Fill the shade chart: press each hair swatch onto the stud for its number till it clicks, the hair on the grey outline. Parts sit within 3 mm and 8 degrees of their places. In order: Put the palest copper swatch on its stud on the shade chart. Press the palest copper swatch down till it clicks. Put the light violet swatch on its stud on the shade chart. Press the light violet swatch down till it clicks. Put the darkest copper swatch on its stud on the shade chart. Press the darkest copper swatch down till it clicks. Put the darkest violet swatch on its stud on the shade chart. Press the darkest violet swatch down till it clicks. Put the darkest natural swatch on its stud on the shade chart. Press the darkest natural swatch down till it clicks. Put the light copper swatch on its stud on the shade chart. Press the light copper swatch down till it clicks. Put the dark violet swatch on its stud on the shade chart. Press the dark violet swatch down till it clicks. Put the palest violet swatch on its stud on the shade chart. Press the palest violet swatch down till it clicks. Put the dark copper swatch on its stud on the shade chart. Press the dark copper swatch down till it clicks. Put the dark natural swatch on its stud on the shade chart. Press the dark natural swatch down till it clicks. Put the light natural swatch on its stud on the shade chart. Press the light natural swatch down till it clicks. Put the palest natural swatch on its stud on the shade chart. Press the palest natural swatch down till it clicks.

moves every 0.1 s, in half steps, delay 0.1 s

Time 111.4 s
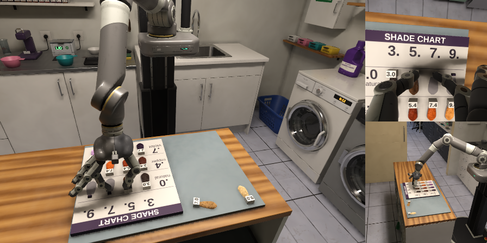C532 R454635372501598478404495474032t500472675i530622660m500527678r470625657e455495454

R497534501i500503497
hold
R496530501t500497502
hold
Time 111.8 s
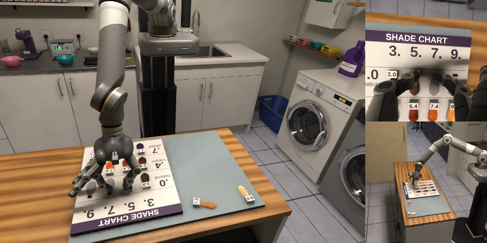C532 R455636372503598478404497474031t500473674i530624657m500527678r470624657e453496454

Rt500496503
R496526501t500495503
R496506501
R499482502499504504500t500495504
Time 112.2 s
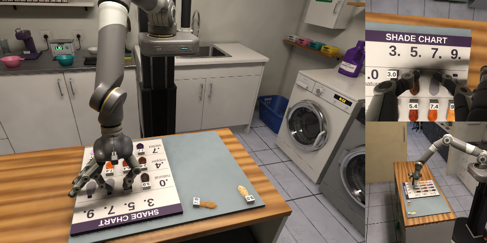C532 R454635372503598478404497474033t500471675i530624657m500527678r470624657e453496454

R513462500489514494500
R530446500479524482500t500501500
R544442501473534474500t500502498
R558444499470540470500t500503498r500500499
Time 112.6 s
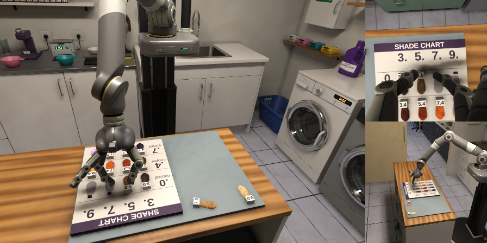C532 R460625371509593465401506491035t500469677i530625657m500527678r470624657e451485459

R572458496472546471500
R578474496477548475500r500501499
R576490495483546483500r500503497
R570496495489544490500r500503497
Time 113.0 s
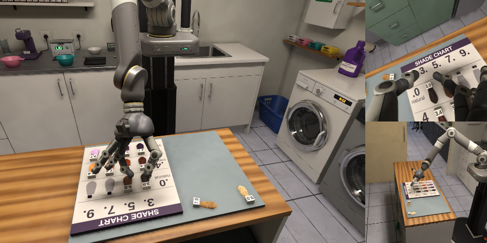C532 R474618370510584447405524520033t500471676i530625657m500527678r470621660e454479462

R563500497492540493500r500505496
R550500497496532499500
R539502497499524502500
R536502496501520503500
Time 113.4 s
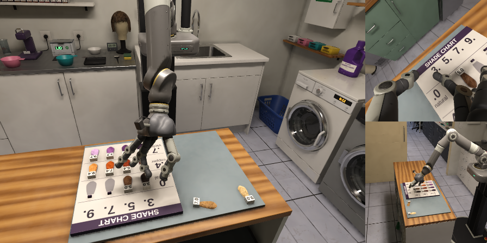C532 R488618369497581442416530546033t500471676i530625657m500527678r470623658e484477461

R536502496501522503500r500502498
R537502496501522503500
R534504499503520503500
R531502496504518501500
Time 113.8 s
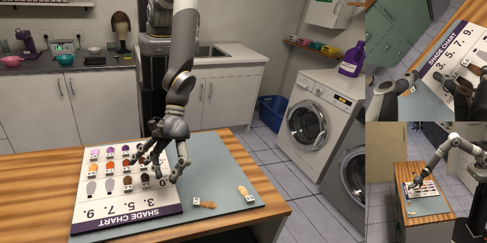C532 R495619369487582444425528559033t500471676i530625657m500527678r470623659e510482465

R529502496506518502500
R527502495506520502500r500503497
R534500495504518501500e602572543
R529502497506518502500e578570536
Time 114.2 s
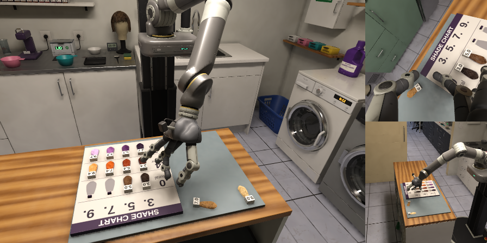C532 R502619368480584450434526571033t500471676i530625657m500527678r470623659e535495474

R527506495509522499500
R541508493512530496500
R550512492517536495500
R550520492520540492500
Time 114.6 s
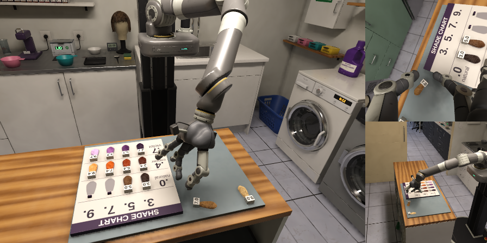C532 R511621367472589464452520586033t500471676i530625657m500527678r470622659e546514478

R541532491524542487500
R535538491525540483500
R528540493523538478500
R524538494521538476500
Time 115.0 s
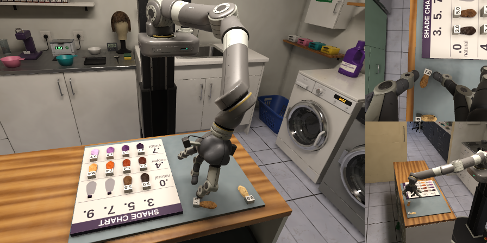C532 R520628366475596489483507598033t500471676i530625657m500527678r470622659e536528467

R519534494519534477500
R513528494517530476500
R508518494511522481500
R501508496
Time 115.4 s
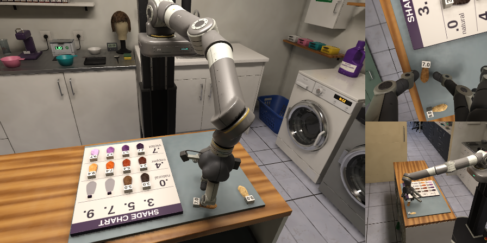C532 R524635365488599505506496600033t500471676i530625657m500527678r470622659e518539456

hold
R500500500
hold
hold
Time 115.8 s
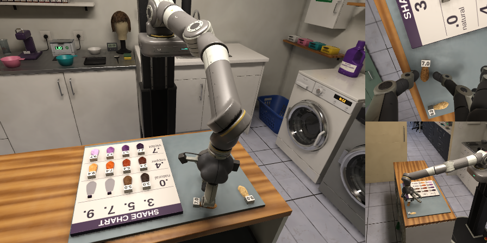C532 R524635366490599505507496600033t500471676i530625657m500527678r470622659e517539456

hold
hold
R483508500
R468518501500502500500
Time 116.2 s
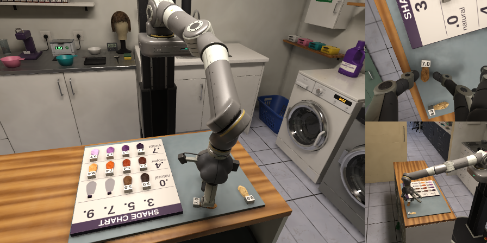C532 R522636365490599505506496600033t500471676i530625657m500527678r470622659e517539456

R471528503
R483534500
R494528500
R500516500
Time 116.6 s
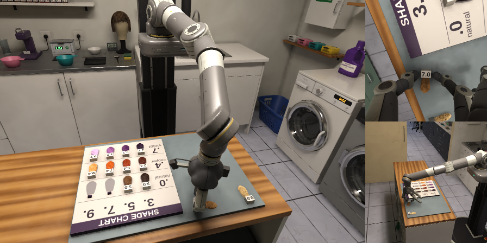C532 R518642366490599505508495600033t500471676i530625657m500527678r470622659e515542455

hold
R499504502
hold
hold
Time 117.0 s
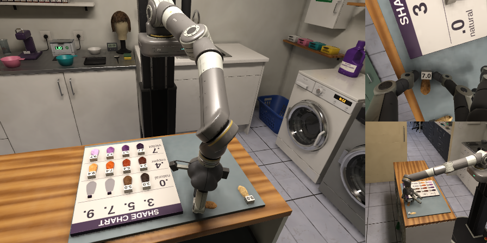C532 R518643366490599505507496600033t500471676i530625657m500527678r470622659e515542455

R500502500t500504500m500495500r500502498
R500500500
R499498502t500505500m500495500
R501496503t500505500m500495500r500503497
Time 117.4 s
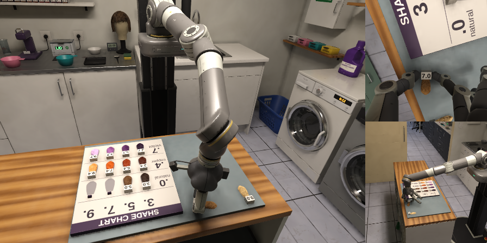C532 R518643365490599505508496600027t500473676i530625657m500523678r470621660e515542455

R501482503t500505500m500495500
R496468501500496500500t500502499i500499501m500496498r500503497
R478450501500482500500t500505498i500494505m500490496r500500499
R459442502500466500500t500508497i500493506m500485494r500496503
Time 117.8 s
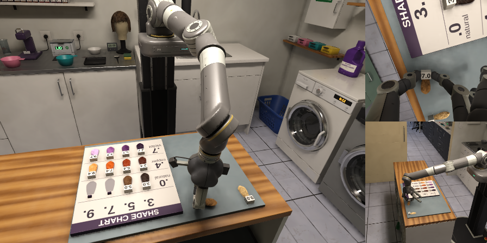C532 R516636366490599504501496600022t500476676i530623658m500521678r470620661e519535456

R443456505500454500500t500509497i500492506r500494505
R429480509502446501500t500510497i500492506m500485495r500494504
R421494506502442501500i500492506m500486495r500496503
R420498505502442501500i500492505r500497502
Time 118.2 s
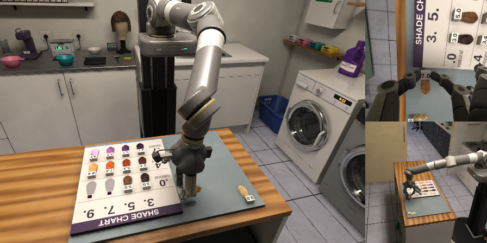C532 R501630367489599500462496592021t500476676i530613666m500520678r470611668e520522457

R421500506502442501500i500492505r500495503e477468492
R423500507500442500500i500492505r500497502e472468488
R421500506500442500500i500492505r500496502e464462489
R421498506502442501500i500492505r500496502e452464485
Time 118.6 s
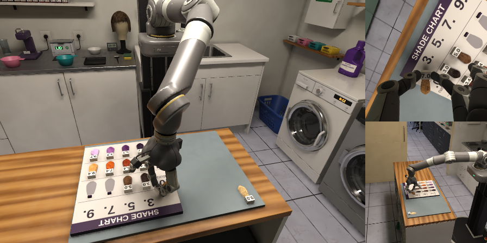C532 R484630368490599496425495566021t500476676i530603672m500520678r470607671e513514455

R420498505502442501500e448468486
R421500506500442500500i500496502r500496502e446472485
R421500506500442500500r500495502
R421500506502442501500
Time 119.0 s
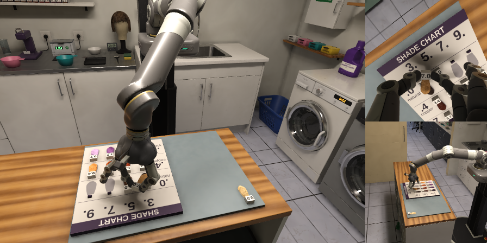C532 R466630369493599493404495526021t500476676i530597676m500520678r470601674e501507451

R421504506502442501500i500499500r500495502
R426508505500444500500i500499500r500495502
R439514506500452500500
R456518504500462500500i500498500r500498501
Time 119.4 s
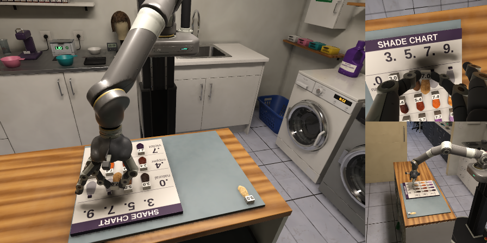C532 R450632370496600491401494484021t500476676i530596676m500520678r470595676e485505449

R480514501500478500500
R496508501
R500504500
hold
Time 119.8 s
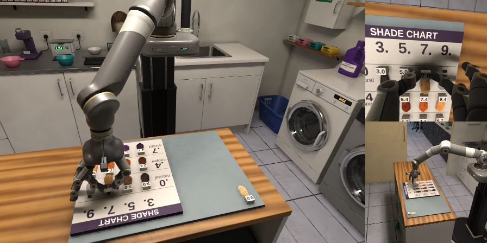C532 R447634371497600491404495474021t500476676i530594676m500520678r470595676e482506449

hold
R499508502500504500500
R499516502502506501500
R498518499
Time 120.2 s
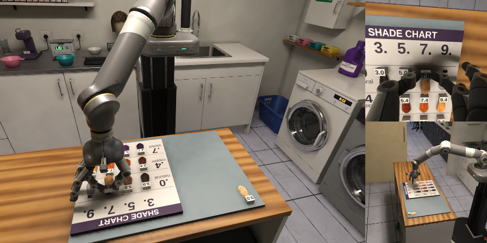C532 R447636371496600492403495476021t500476676i530594676m500520678r470595676e482508448

R498514499
R499510502
R499508502
hold
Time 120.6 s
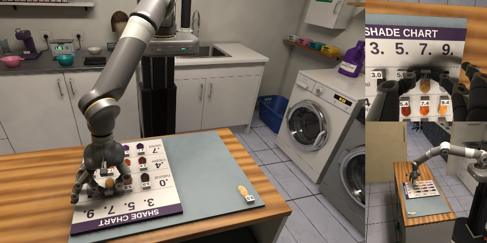C532 R447639371496600492403495477021t500476676i530594676m500520678r470595676e482509448

hold
hold
Rt500507498m500490497
R498502499t500502499m500496499
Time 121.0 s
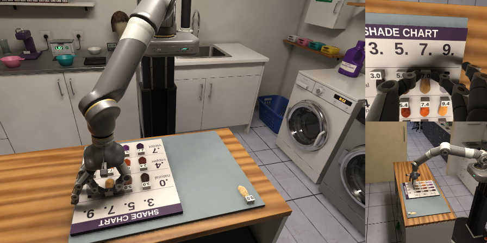C532 R447639371496600492403495477021t500476676i530594676m500520678r470595676e482510448

Rt500499500m500501500
Rt500498500m500502500
Rt500497500m500503500
R499500502t500496500m500504500
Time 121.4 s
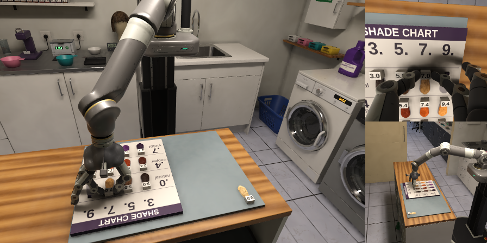C532 R447639371496600492403494477026t500474676i530594676m500522678r470595676e481510448

R500494500i500504498m500504500r500504498
R502488501
R502478501i500515492r500515492
R498472499i500519490m500501500r500517490
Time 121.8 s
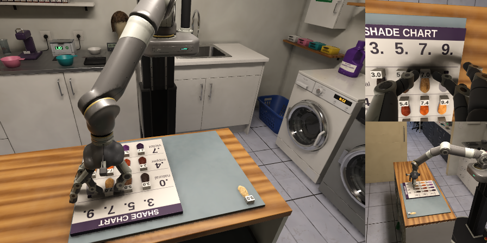C532 R447637371496600492403494477033t500471676i530600673m500526678r470601673e482508448

R484478492i500516491r500516490
R469488485i500515490r500514490
R466500482i500510492r500511492
R473506486i500507494r500508494
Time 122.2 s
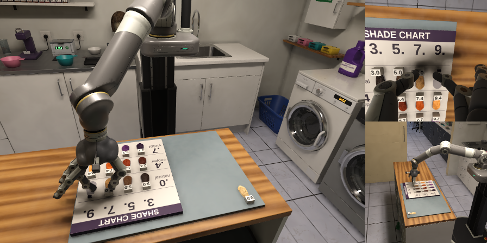C532 R441633368496600492403494477033t500471676i530622660m500527678r470620661e478509448

R485516495i500503497
R496522499i500505496r500501499
R500526500
R500534500r500501499
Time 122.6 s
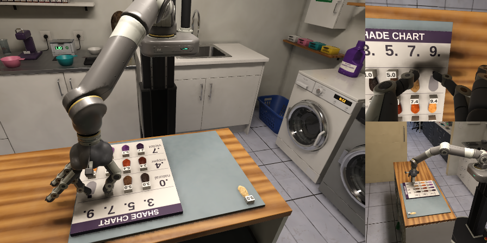C532 R440635367497600492403495477032t500472675i530624658m500527678r470623659e476512447

R498532499i500501499r500502498
R498532499499500502500
Rt500497503
R496530501t500496503r500503497
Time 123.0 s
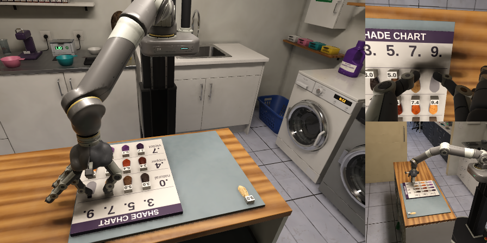C532 R440636367499600492403497476031t500473674i530625657m500527678r470622659e474513447

R496526501t500496504
R496506499t500495504
R500482500
R520460503494500504500
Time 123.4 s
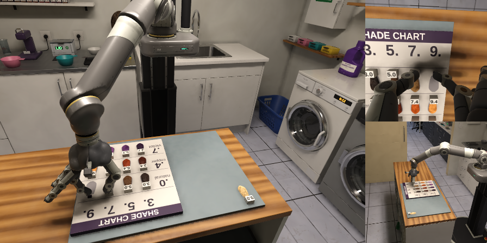C532 R440635367498600492403497476034t500469677i530625657m500527678r470622659e475510447

R545444505490500503500t500500499
R571456508489500500500t500502499
R589476506488498498500t500502498
R597492507491498497500
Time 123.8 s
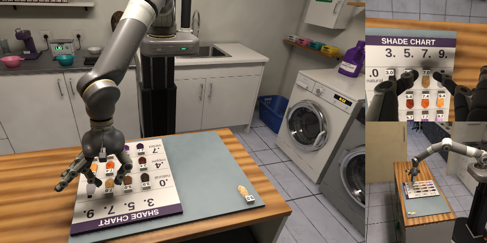C532 R454625368499599484403495476034t500470677i530625657m500527678r470622659e485496452

R599496508491500497500
R598500510488500498500
R600500510488498498500
R601500508489498496500
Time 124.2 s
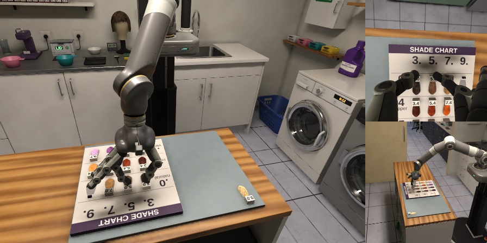C532 R477625370501597475403495476033t500471676i530625657m500527678r470622659e496490456

R599500508489498496500
R597502509489498496500
R598502510489498496500
R599500508488500498500
